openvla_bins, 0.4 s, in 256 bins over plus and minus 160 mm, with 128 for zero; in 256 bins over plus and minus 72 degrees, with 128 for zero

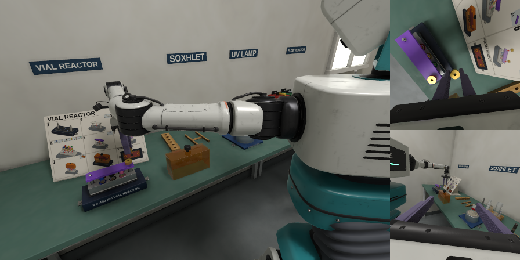R 571 -104 776, -99 7 12, 8 -43 90, 128. L -291 84 779, 4 91 41, -13 -40 91, 27. Base. Camera 1331, -5 -91 -41

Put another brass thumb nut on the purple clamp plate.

128 128 128 128 128 128 255 89 144 75 127 101 116 38 128 128 128
